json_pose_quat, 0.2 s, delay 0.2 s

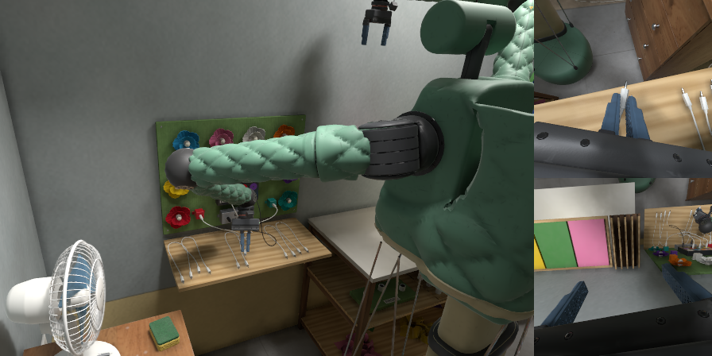R 659 -338 883, 0 0 -100, 0 100 0, 110. L 634 270 86, -48 28 -83, 56 83 -5, 10. Base. Camera -402 910 906, 76 -53 -38, -56 -83 5
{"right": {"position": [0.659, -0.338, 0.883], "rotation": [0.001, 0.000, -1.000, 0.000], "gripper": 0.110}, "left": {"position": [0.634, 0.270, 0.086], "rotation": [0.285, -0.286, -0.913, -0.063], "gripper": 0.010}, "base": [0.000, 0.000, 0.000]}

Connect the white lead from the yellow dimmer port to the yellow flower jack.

{"right": {"position": [0.660, -0.338, 0.883]}, "left": {"position": [0.648, 0.291, 0.135], "rotation": [0.266, -0.547, -0.784, -0.126], "gripper": 0.000}}
